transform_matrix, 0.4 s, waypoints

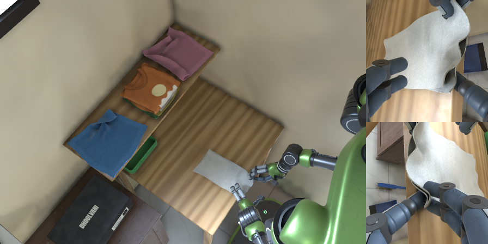R 289 -82 821, 65 53 -54, 64 0 77, 0, tips 0 -7 145, 12 5 147, -12 4 147. L 303 17 839, 66 -52 -54, -64 -1 -77, 45, tips 0 32 145, 12 -30 147, -12 -30 146. Base. Camera 187 497 2493, 29 -34 -90, -81 -58 -4
right matrix: -0.408 0.642 0.649 0.289 0.847 0.002 0.531 -0.082 0.340 0.767 -0.545 0.821; gripper: 0.000; thumb: 0.000 -0.007 0.145; index: 0.012 0.005 0.147; middle: -0.012 0.004 0.147
left matrix: -0.397 -0.641 0.657 0.303 -0.852 -0.009 -0.523 0.017 0.341 -0.768 -0.543 0.839; gripper: 0.045; thumb: 0.000 0.032 0.145; index: 0.012 -0.030 0.147; middle: -0.012 -0.030 0.146
base: 0.000 0.000 0.000

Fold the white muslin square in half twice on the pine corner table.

right matrix: -0.408 0.642 0.649 0.289 0.847 0.001 0.531 -0.082 0.340 0.767 -0.545 0.821; thumb: 0.000 0.025 0.124; index: 0.012 -0.021 0.132; middle: -0.012 -0.021 0.132
left matrix: -0.397 -0.641 0.657 0.301 -0.852 -0.009 -0.523 0.016 0.341 -0.768 -0.542 0.836; gripper: 0.035; thumb: 0.000 0.027 0.145; index: 0.012 -0.025 0.147; middle: -0.012 -0.026 0.146
